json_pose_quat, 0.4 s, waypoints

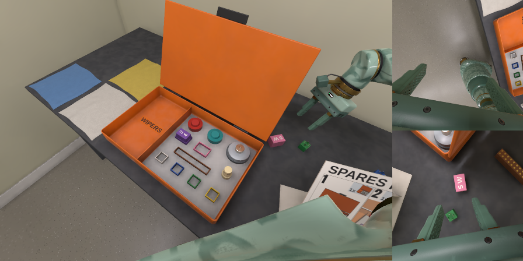R 376 -488 144, 2 36 -93, 100 -3 1, 52. L 438 364 401, 0 0 -100, 0 -100 0, 110. Base. Head -17 54. Camera 118 -21 618, 56 -17 -81, -29 -96 0
{"right": {"position": [0.376, -0.488, 0.144], "rotation": [0.123, -0.705, -0.686, -0.134], "gripper": 0.052}, "left": {"position": [0.438, 0.364, 0.401], "rotation": [0.000, 1.000, 0.000, 0.000], "gripper": 0.110}, "base": [0.000, 0.000, 0.000], "head": [-0.299, 0.950]}

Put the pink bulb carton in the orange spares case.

{"right": {"position": [0.387, -0.457, 0.083], "rotation": [0.123, -0.723, -0.665, -0.145]}, "base": [0.000, 0.000, 0.001], "head": [-0.296, 0.950]}
